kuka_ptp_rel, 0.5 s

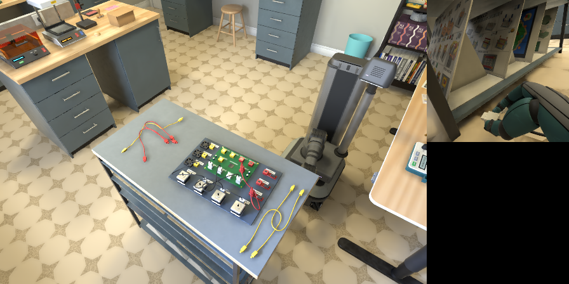R joints -14 91 -3 91 -149 61 -111, 524 21 79, 72 33 -61, 42 -91 0, 5, tips 13 29 105, 12 55 105, 5 38 54. Torso joints 14. Base. Camera 1334 232 1758, -51 -45 -73, -62 79 -5

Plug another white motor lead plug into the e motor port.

PTP_REL {A1 -2.80, A2 -16.61, A3 3.17, A4 18.50, A5 4.00, A6 3.15, A7 -1.57}
GRIP(0.0)
SET_thumb({thumb_x 1.1, thumb_y 8.3, thumb_z -3.6})
SET_index({index_x 1.6, index_y -7.6, index_z -3.4})
